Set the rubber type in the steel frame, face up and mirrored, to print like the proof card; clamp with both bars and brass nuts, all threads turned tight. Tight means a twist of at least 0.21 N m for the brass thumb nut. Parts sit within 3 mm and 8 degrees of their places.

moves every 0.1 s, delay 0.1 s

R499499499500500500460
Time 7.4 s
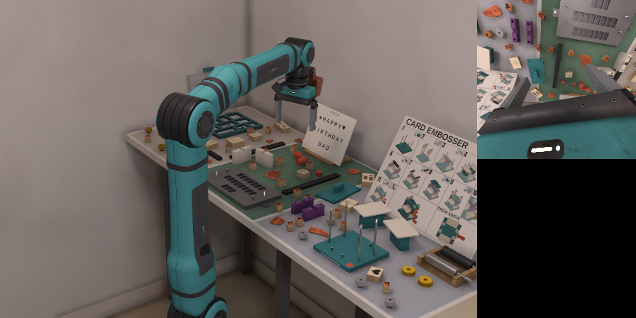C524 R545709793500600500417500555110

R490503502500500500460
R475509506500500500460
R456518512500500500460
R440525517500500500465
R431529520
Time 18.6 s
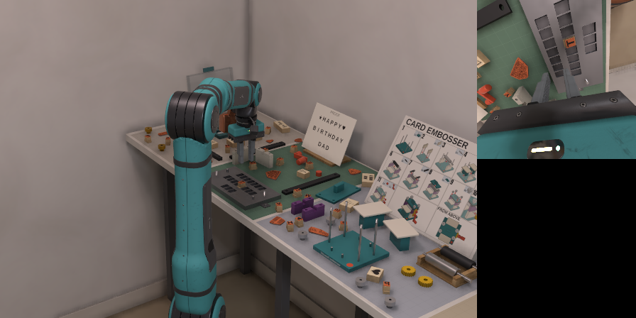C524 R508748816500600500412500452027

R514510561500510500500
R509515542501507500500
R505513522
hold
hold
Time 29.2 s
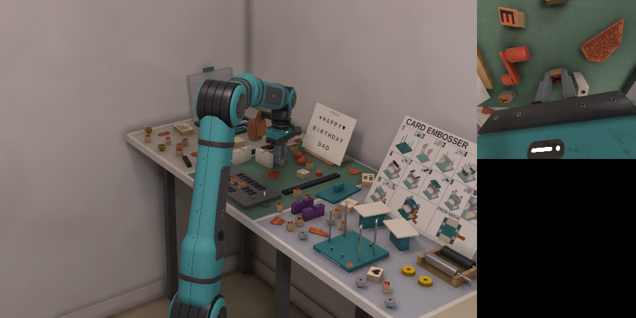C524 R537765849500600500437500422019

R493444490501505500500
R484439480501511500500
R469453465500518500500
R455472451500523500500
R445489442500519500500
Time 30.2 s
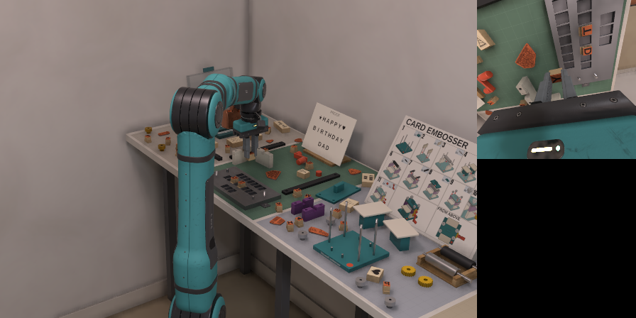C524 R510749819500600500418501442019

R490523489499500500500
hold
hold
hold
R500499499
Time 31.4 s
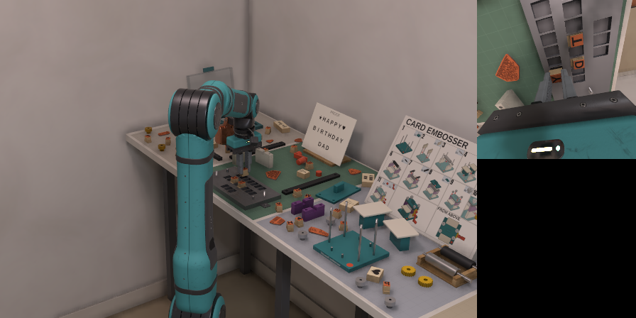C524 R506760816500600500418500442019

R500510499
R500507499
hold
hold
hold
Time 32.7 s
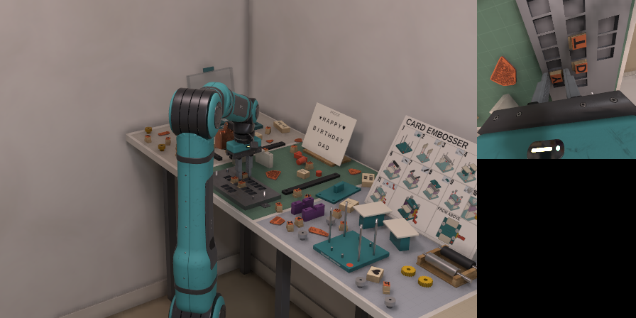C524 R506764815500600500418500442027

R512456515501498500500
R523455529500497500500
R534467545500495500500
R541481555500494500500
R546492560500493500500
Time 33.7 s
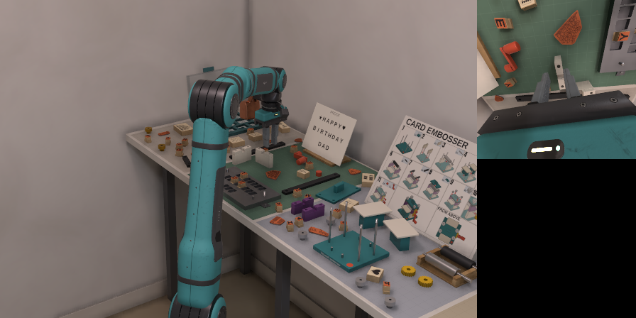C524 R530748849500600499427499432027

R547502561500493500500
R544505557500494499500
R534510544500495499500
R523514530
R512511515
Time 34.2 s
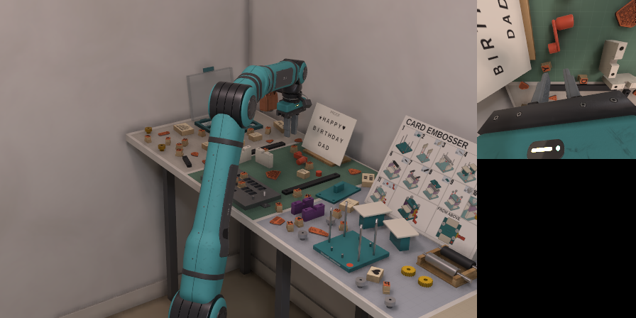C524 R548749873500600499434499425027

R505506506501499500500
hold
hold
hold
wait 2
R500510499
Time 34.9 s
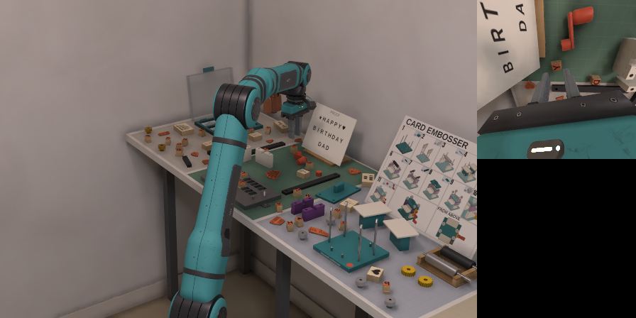C524 R551753877500600500436500424027

R500520499
R500527499
R500526498
R500522498
R500517498
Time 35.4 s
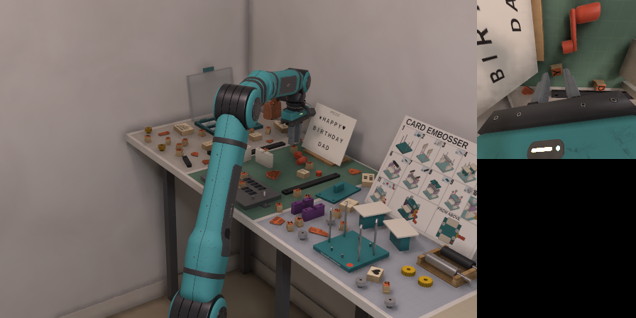C524 R551760877500600500436500424027

R500511499
hold
hold
hold
hold
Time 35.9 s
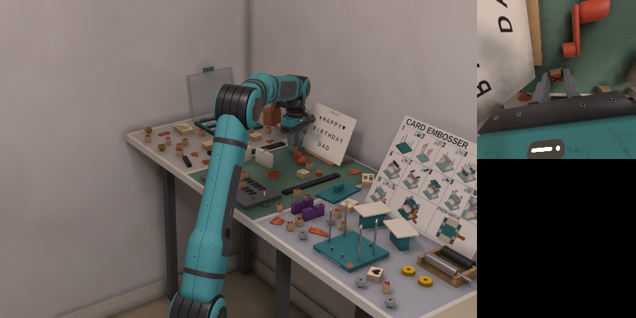C524 R551765877500600500436500424027

R500498499500500500473
hold
hold
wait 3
R501482499
R499465497
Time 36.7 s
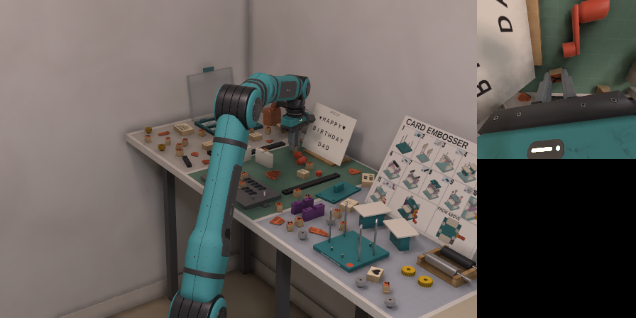C524 R551765877500600500436500424019

R491447489500501500500
R481442479500502500500
R466453464501504500500
R455470452500505500500
R447486444500506500500
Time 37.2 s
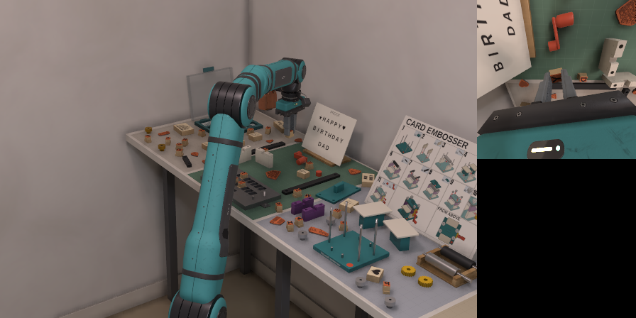C524 R544747870500600500434500425019

R444494440500507500500
R442498439500508500500
R442499439500508501500
R442499439500508501500
R443499439500508501500
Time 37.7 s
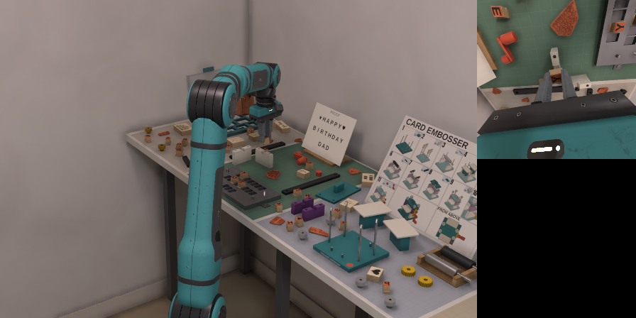C524 R522745846501600501426501432019

R442499439500508500500
R443500439500507500500
R447510443500506501500
R454522450499505501500
R468530465499504501500
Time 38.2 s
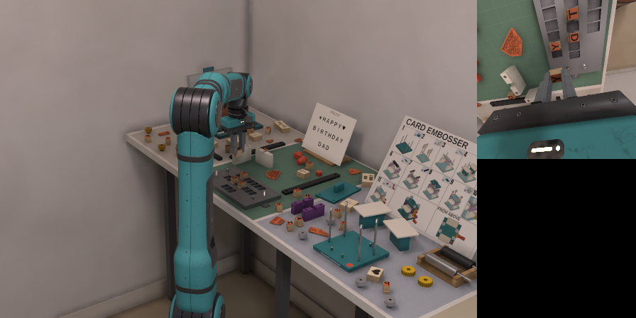C524 R499746822501600501420501440019

R481531479
R491522490
hold
hold
hold
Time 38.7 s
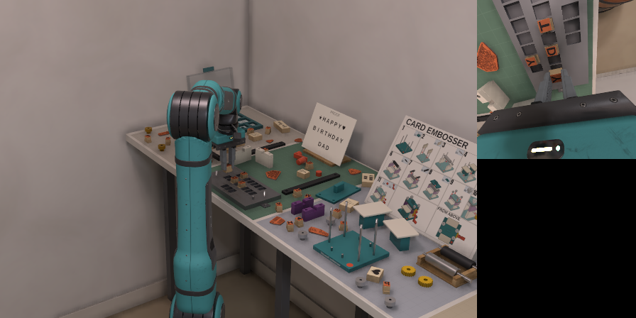C524 R492756815500600500418500442019

hold
R501506499
R501512499
R501515499
R500514499
R500511499
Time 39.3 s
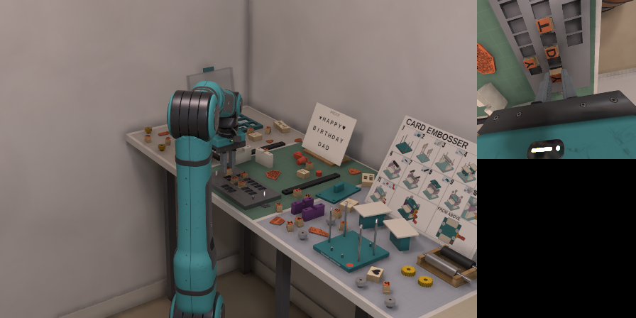C524 R493759815500600500418500442019

R500510499
hold
hold
hold
hold
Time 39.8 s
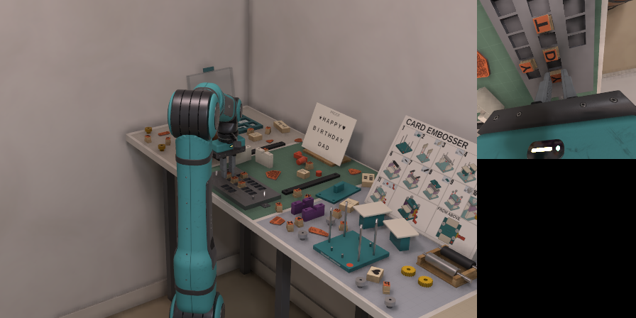C524 R493763815500600500418500442019

R500499498500500500510
R500499498500500500508
hold
hold
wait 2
R501484500
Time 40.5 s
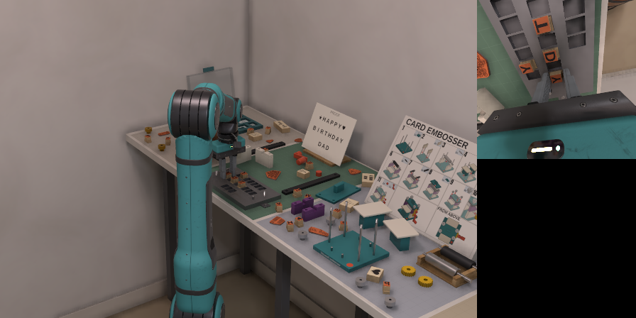C524 R493763815500600500418500442027

R503468504
R510456516
R519455531
R529467548
R535481559
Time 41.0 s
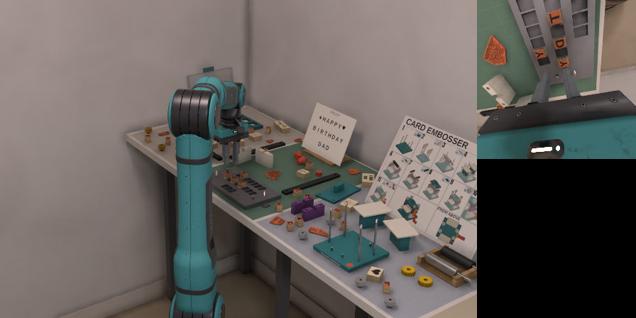C524 R496751821500600500418500442027

R539492565
R541497567
R541499567501499499500
R541500566
R540502565
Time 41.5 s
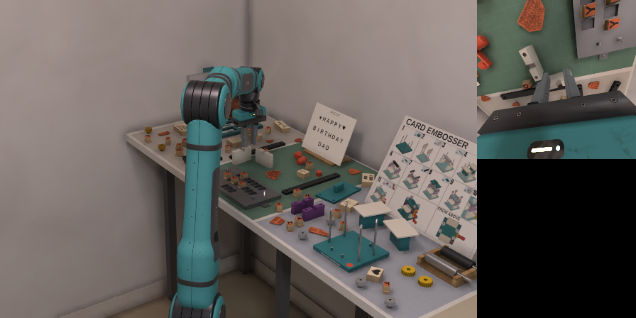C524 R512748848500600500418500442027

R538505560500499500500
R529510547
R520514532
R510511516
hold
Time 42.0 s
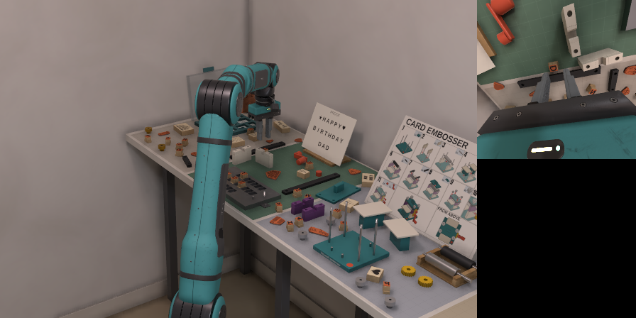C524 R524751868500600499419499441027

hold
hold
R501499499
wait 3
R500510499501502500500
R501520499501503500500
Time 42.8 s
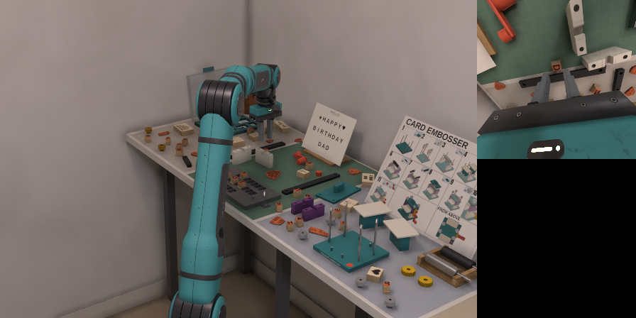C524 R525752870500600500419500441027

R501527499
R501526499
R500522498
R500516499500500500500
R500510499
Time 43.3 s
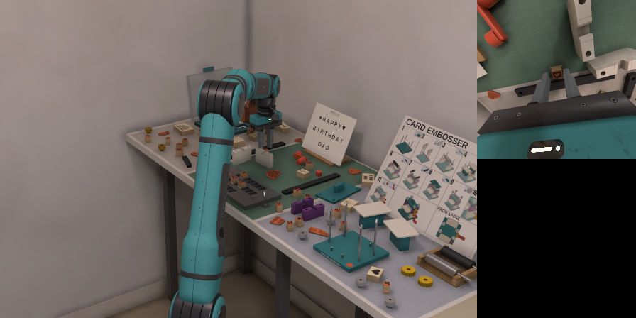C524 R525762870500600500418500443027

hold
hold
hold
hold
R500499499500500500473
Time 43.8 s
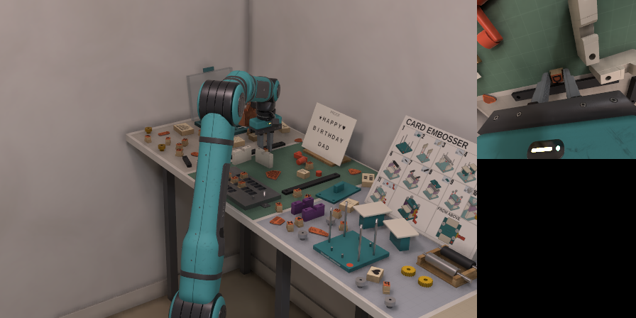C524 R525765870500600500418500443027

hold
hold
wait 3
R500483498
R499467497
R496449489
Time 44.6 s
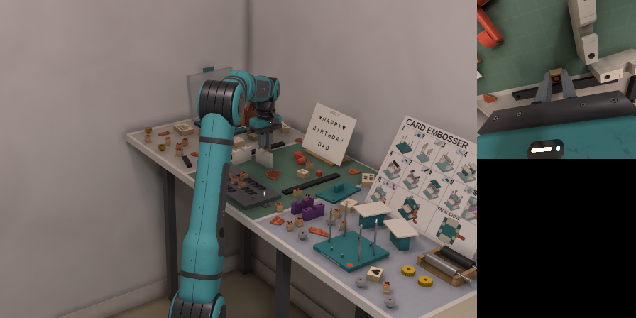C524 R525763870500600500418500443019

R490442478
R482452461
R474469445
R469485434
R467493430
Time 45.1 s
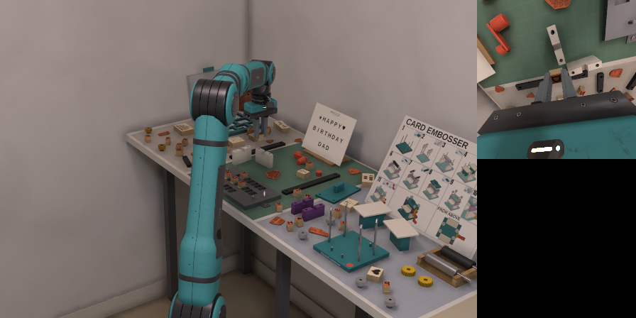C524 R519745857500600500418500443019

R466497428
R466498428
R466499427
R466499427
R466499428500499500500
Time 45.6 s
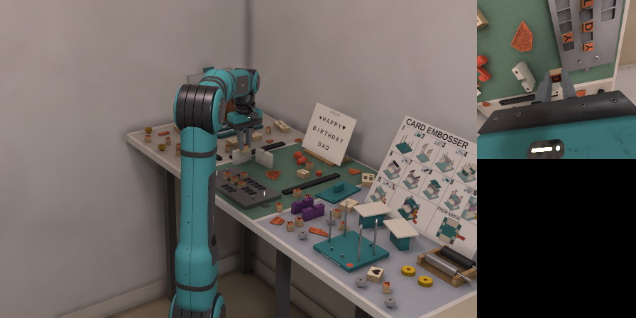C524 R505745828500600500418500443019

R466501429
R469512435
R473523443
R482530460
R490529477
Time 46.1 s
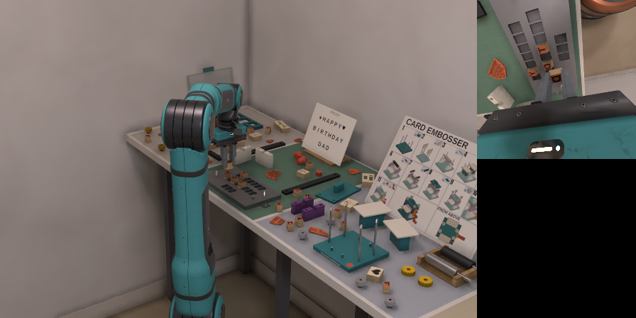C524 R493749802501600501418501443019

R495521490
hold
hold
hold
hold
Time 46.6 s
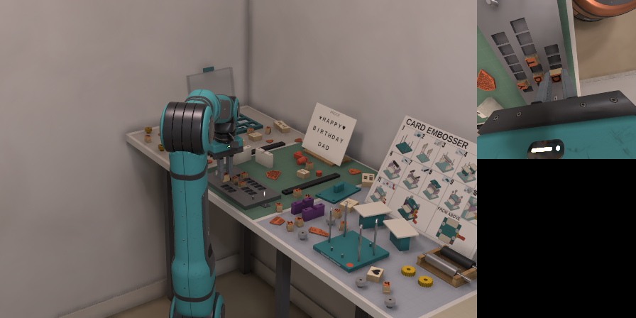C524 R491756799500600500418500443019

R501506499
R501512499
R501515499
R500514499
R500512498
R499510499
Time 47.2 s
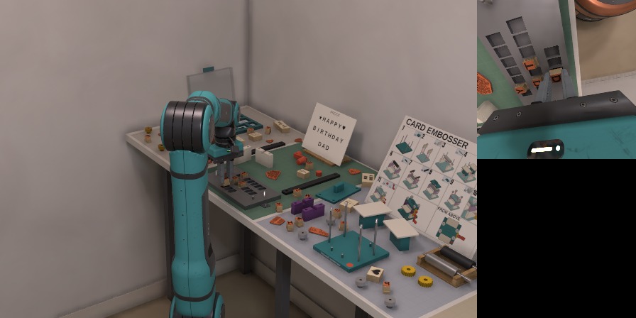C524 R491760799500600500418500443019

R500507499
hold
hold
hold
R500499499500500500510
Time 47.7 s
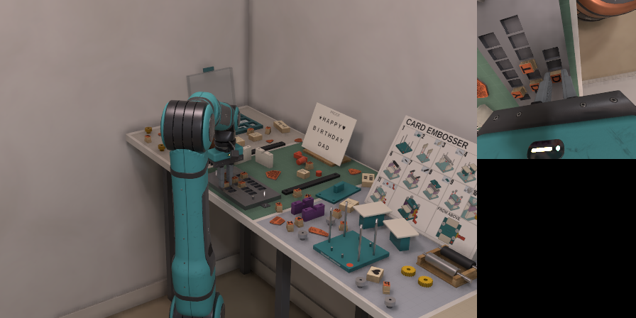C524 R491763799500600500418500443019

R500499499500500500508
hold
hold
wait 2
R499483500
R497467504500502500500
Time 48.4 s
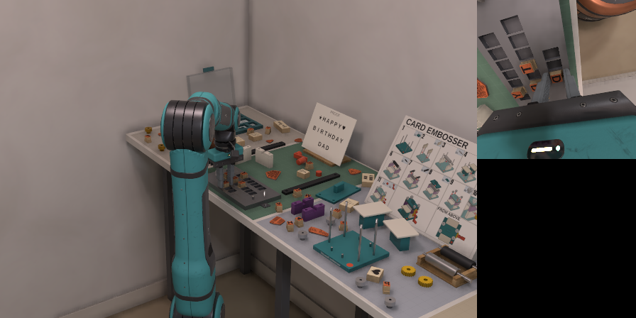C524 R491763799500600500418500443027

R490455518500508500500
R481455534500515500500
R472468551500523500500
R465482562500529500500
R462493568500534500500
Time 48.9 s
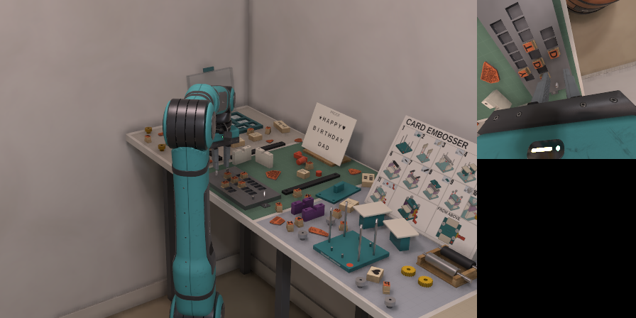C524 R486749807500600500411500454027

R461497571500537500500
R461499571501540500500
R460499571501541501500
R461499571501542501500
R461499571501541501500
